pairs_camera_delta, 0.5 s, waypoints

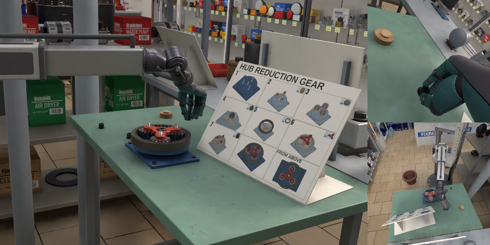R 16 -25 1494, -4 95 30, 57 -22 79, 8, tips 15 37 121, 22 63 123, 4 56 122, -12 54 120, -28 56 107. Base. Camera 480, 5 -95 -30

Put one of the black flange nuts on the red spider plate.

position x=-11 y=-44 z=-86 rotation rx=-0.6 ry=+8.5 rz=+2.5 grip=-8 thumb thumb_x=+2 thumb_y=+14 thumb_z=-5 index index_x=-1 index_y=-11 index_z=-3 middle middle_x=+0 middle_y=-4 middle_z=-2 ring ring_x=+0 ring_y=+0 ring_z=+0 little little_x=+0 little_y=+1 little_z=+0 | base forward=+0 left=+0 turn_left=+0.0
